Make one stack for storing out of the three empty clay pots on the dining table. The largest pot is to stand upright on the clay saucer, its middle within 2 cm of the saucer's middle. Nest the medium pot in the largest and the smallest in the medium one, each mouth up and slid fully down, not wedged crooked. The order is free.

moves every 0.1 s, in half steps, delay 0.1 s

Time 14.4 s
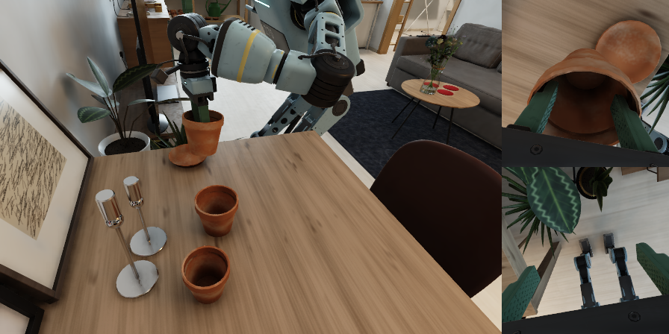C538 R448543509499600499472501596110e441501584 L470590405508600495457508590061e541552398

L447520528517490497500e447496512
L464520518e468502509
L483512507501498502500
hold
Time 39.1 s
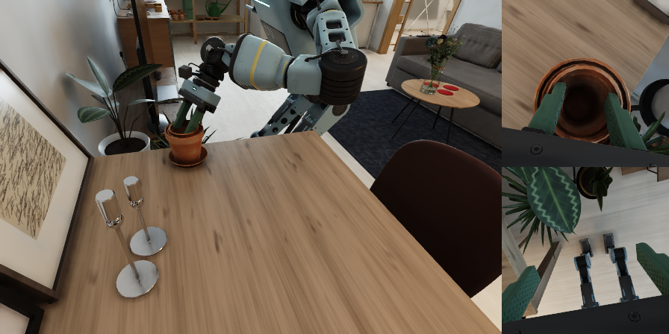C538 R448543509499600499472501596110e441501584 L456597411455581461434499575045e550551396

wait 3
L500504500500500500494
L500502500
L500500500
L500498500500500500490
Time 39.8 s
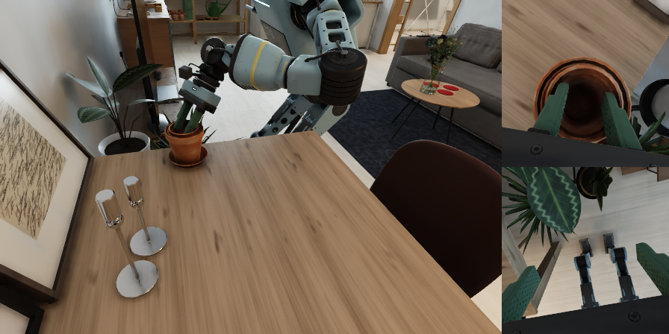C538 R448543509499600499472501596110e441501584 L456598411455581461434499575038e550551396

L500498500500500500490
L500496500
L505482504
L511462508
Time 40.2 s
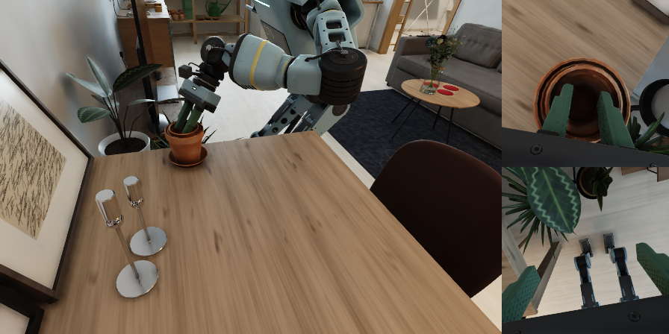C538 R448543509499600499472501596110e441501584 L457597411455581461433499575028e550551396

L521440509
L532426507500500500540
L546424497500500500540
L558434486499500498540
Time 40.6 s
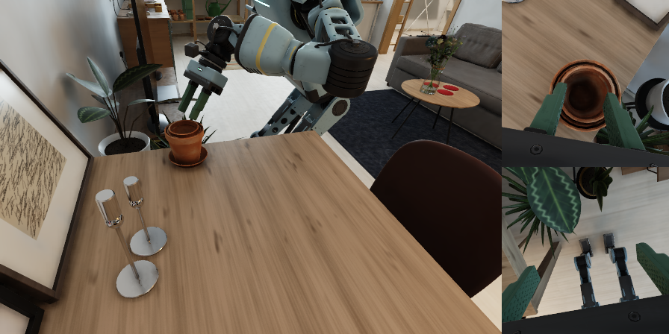C538 R448543509499600499472501596110e441501584 L462583412455581462434499575050e553546395

L566446479499500498540
L563458478502500499538
L549470482
L534480488
